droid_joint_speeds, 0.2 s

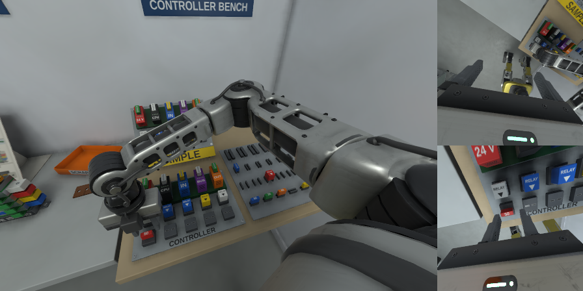R joints 89 16 -103 105 -95 78 108, 365 -5 63, 0 0 -100, -31 -95 0, 41. L joints 158 30 -124 84 -36 105 -136, 365 174 472, 0 0 -100, 0 -100 0, 110. Torso joints 396. Base. Head -36 38. Camera 110 -50 477, 64 -46 -62, -58 -81 0

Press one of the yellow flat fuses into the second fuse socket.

[0.14, 0.64, 0.01, 0.66, 0.01, 0.06, 0.00, 0.63, 0.00, -0.01, 0.00, 0.00, 0.00, 0.00, 0.00, 0.00, 0.000, 0.000, 0.000, 0.00, 0.00, 0.00]
